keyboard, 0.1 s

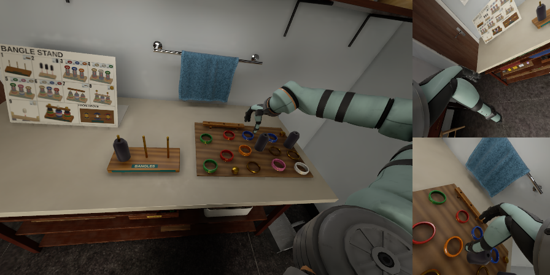R 232 363 510, 0 100 0, -22 0 98, 60, tips 13 3 105, 18 75 105, 3 75 105. L -454 213 -146, 0 100 0, 59 0 -81, 81, tips 13 10 103, 18 -89 104, 3 -90 105. Base. Head -37 31. Camera 519, 9 66 74, 99 -14 0

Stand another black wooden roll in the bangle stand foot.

R> d18 f8 w5 e2
